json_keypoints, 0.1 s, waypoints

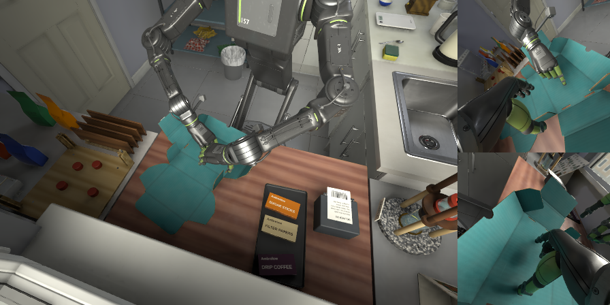R 448 -8 13, 1 1 -100, 11 99 1, 72, tips 15 -14 122, 16 102 125, 6 44 74, -10 40 66, -22 39 60. L 543 114 117, 0 -3 -100, 3 100 -3, 77, tips 15 -5 124, 21 -101 126, 4 -94 125, -12 -94 121, -28 -98 106. Base. Camera 851 352 770, -47 -30 -83, -53 85 -1
{"right": {"points": [447.0, -9.9, 133.1, 443.3, -53.9, 12.4, 452.9, 37.3, 13.7], "thumb": [14.9, -13.9, 121.7], "index": [15.6, 102.3, 124.8], "middle": [6.1, 43.5, 74.5], "ring": [-10.0, 40.2, 66.2], "little": [-21.7, 38.9, 59.7]}, "left": {"points": [543.4, 116.8, 237.3, 544.5, 162.0, 116.0, 541.7, 65.0, 118.7], "thumb": [14.6, -5.3, 124.4], "index": [21.1, -101.1, 125.8], "middle": [3.9, -93.6, 125.2], "ring": [-12.5, -93.7, 121.4], "little": [-27.9, -97.7, 105.8]}, "base": [0.0, 0.0, 0.000]}

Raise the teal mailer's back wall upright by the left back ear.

{"right": {"points": [444.8, -12.3, 123.2, 441.6, -49.4, 2.8, 449.4, 27.1, 3.6], "thumb": [12.6, -7.6, 122.6], "index": [15.4, 91.9, 127.0], "middle": [6.1, 44.4, 74.3], "ring": [-10.0, 40.2, 67.0], "little": [-21.4, 39.6, 59.3]}, "left": {"points": [557.3, 128.9, 204.5, 558.7, 164.8, 81.9, 557.9, 77.5, 87.6], "thumb": [14.6, -12.4, 124.3], "index": [21.4, -103.3, 125.2], "middle": [3.9, -85.4, 125.2], "ring": [-12.5, -85.5, 121.4], "little": [-27.9, -92.4, 108.5]}, "base": [0.3, 0.1, 0.000]}
